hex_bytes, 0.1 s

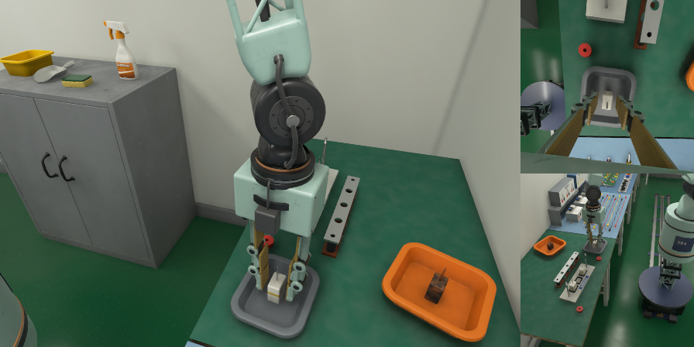R 30 495 387, 0 100 0, 91 0 -42, 46. Base. Camera 543, 0 56 83, 100 0 0

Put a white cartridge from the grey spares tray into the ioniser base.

800800800800800800F78800800800
